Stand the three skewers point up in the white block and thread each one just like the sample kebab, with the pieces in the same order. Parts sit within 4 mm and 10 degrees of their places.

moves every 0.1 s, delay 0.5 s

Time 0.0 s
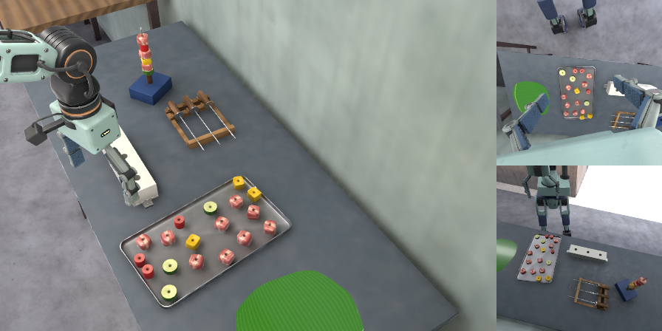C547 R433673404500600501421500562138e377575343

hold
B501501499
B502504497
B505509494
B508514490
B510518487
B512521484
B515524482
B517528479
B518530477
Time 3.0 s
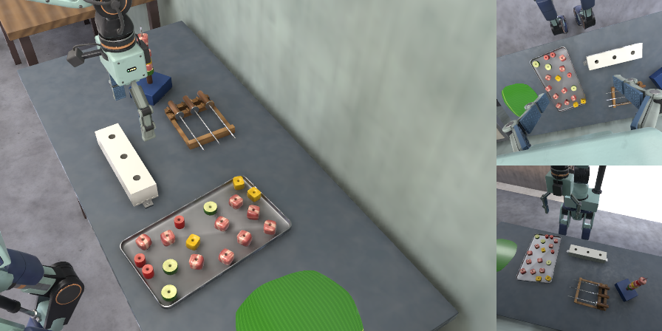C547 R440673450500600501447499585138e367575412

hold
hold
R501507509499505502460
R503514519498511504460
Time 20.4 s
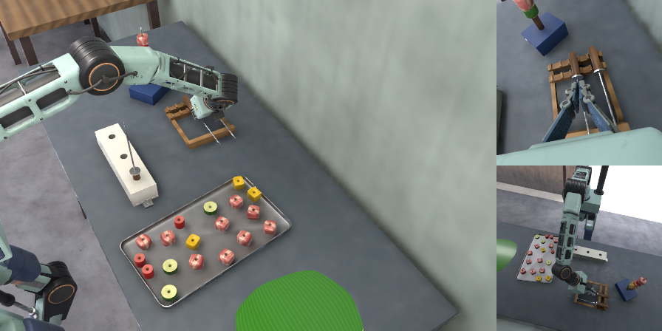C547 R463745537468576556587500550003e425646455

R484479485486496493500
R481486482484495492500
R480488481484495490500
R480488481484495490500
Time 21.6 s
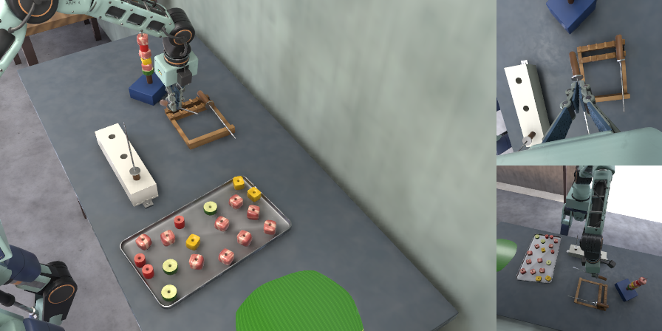C547 R448723521488598517580499560003e396611464

R480490482485495487500e455498510
R479490481485495487500
R478490481485496486500
R479491480486496486500
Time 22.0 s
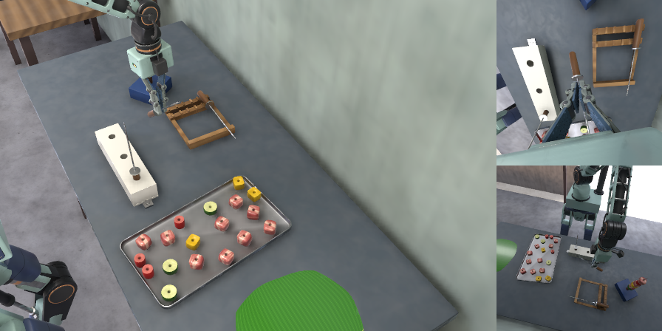C547 R438719513505600495576499565003e379604467

R479494481486495486500
R480497481487495486500
R480502482487496486500
R482507483488496487500
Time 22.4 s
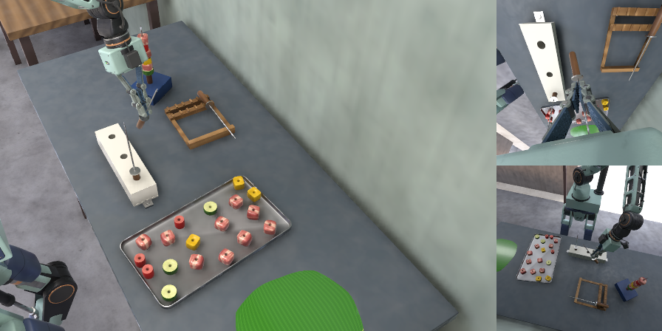C547 R429715504525594476571500571003e360601470

R487509488491497489500
R492508492494498493500
R495505496496499496500
R497502498
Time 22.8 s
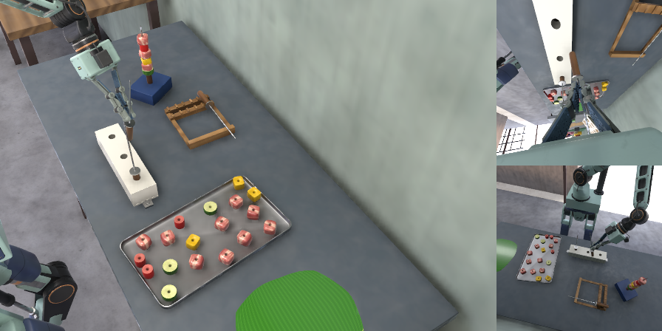C547 R420712495545580461565499576003e341603471

hold
hold
R500501500500500500500
hold
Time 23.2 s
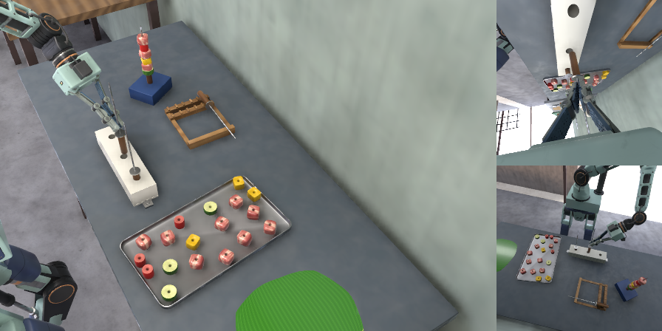C547 R414715489559566454562500579003e328611475

R500500500
hold
hold
hold
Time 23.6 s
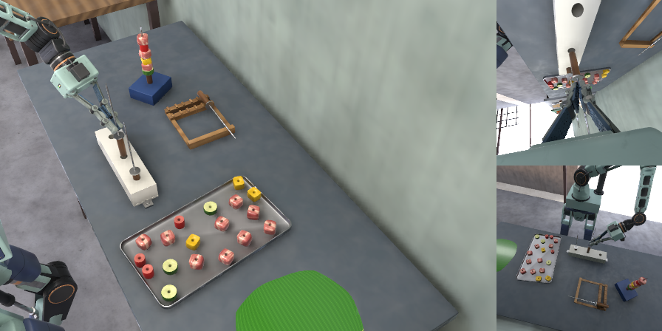C547 R414716489560564453561500579003e326613475

R500501500
R500502501
R499503501
R499504500
R500505500
R500506500
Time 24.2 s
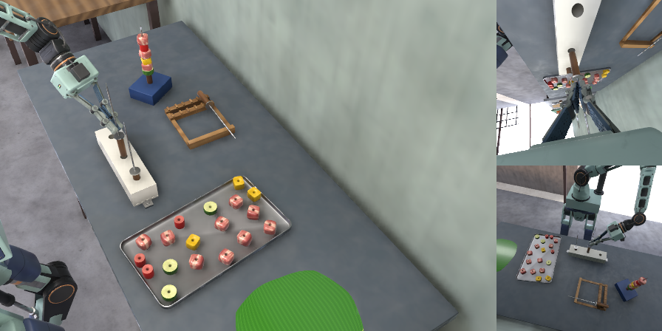C547 R414716489560564453561500579003e326613475

R500506500
R500506500
R500505500
R500505500
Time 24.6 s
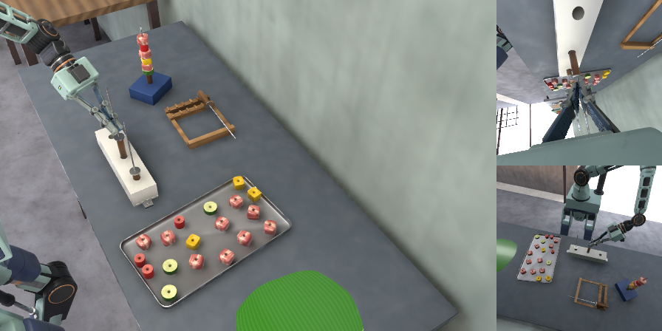C547 R413718489560564453561500579003e326614476

R500505500
R500505500
R500506500
R500506500
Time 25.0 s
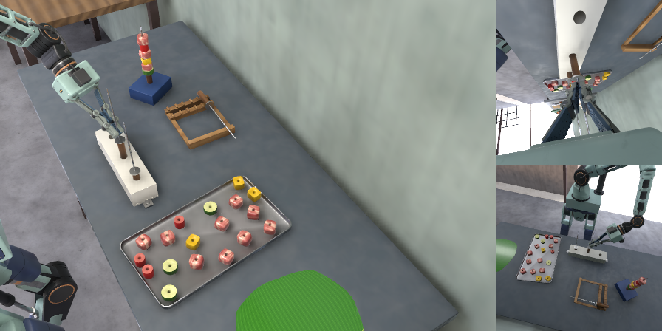C547 R413720489560564453561500579003e326615477

R500505500
R500505500
R500506500
R500506500
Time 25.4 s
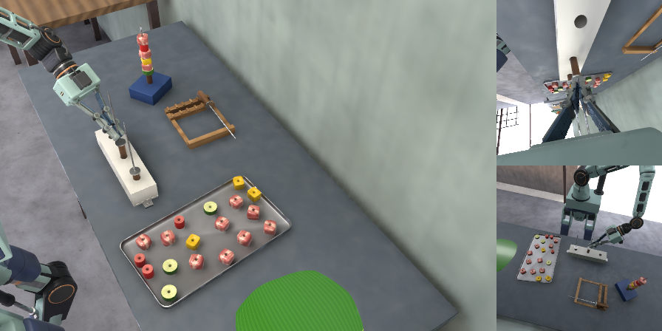C547 R413723489560564453561500579003e326617478

R500505500
R500505500
R500505500
R500505500
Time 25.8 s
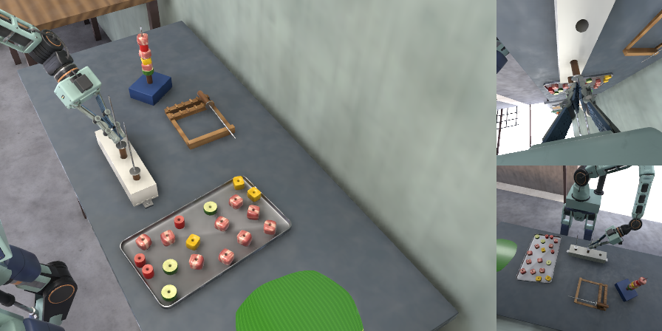C547 R413725489560564453561500579003e326619479

R500505500
R500505500
R500505500
R500500500500500500500
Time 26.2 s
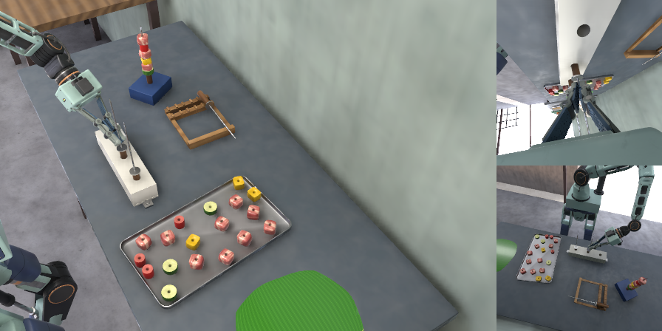C547 R413727489560564453561500579003e326620480

hold
hold
hold
hold
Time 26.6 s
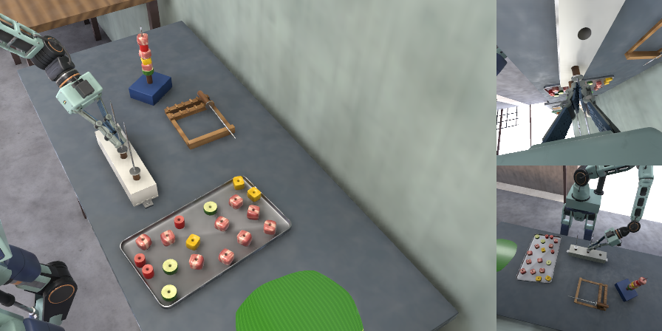C547 R413729489561564453562500579003e326622481

hold
R500500500500500500518
hold
hold
hold
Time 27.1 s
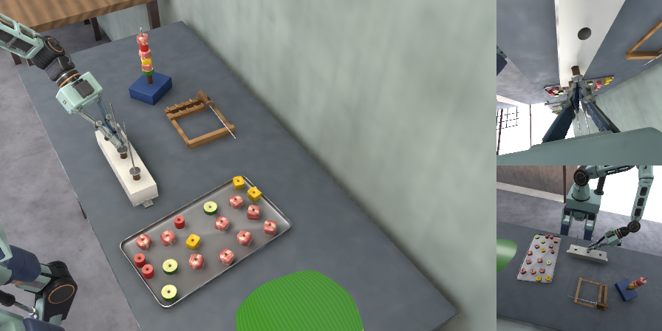C547 R413729489561564453562500579003e326622481

R499500501
R491495509
R481490519500500501500
R488491524503501505500
R505496522507503509497
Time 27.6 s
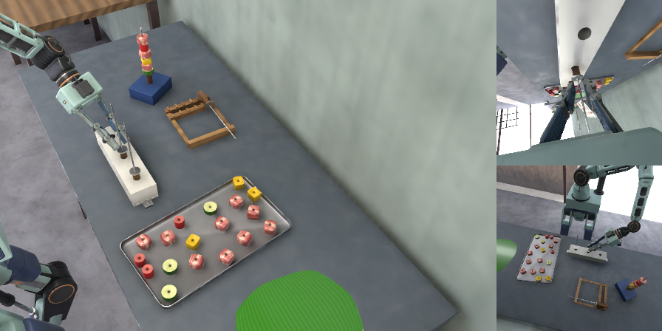C547 R413729489561564453562500579024e326622481

R519500520510505513500
R526502520512505514500
R529503519513504514500
R529503518513504514500
